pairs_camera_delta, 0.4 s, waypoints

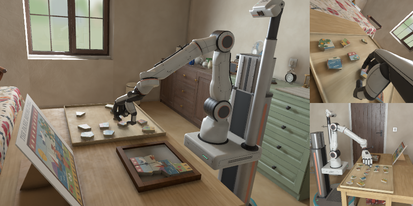R -162 106 1285, -7 95 31, -78 -25 57, 29, tips 24 31 155, 24 101 157, 9 62 105, -14 58 93, -30 56 84. Base. Camera 529, 7 -95 -30

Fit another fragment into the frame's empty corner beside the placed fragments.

position x=-12 y=-5 z=+38 rotation rx=+0.7 ry=-2.9 rz=-0.1 thumb thumb_x=+0 thumb_y=+0 thumb_z=+0 index index_x=+0 index_y=+0 index_z=+0 middle middle_x=+0 middle_y=+0 middle_z=+0 ring ring_x=+0 ring_y=+0 ring_z=+0 little little_x=+0 little_y=+0 little_z=+0 | base forward=+0 left=+0 turn_left=+0.0
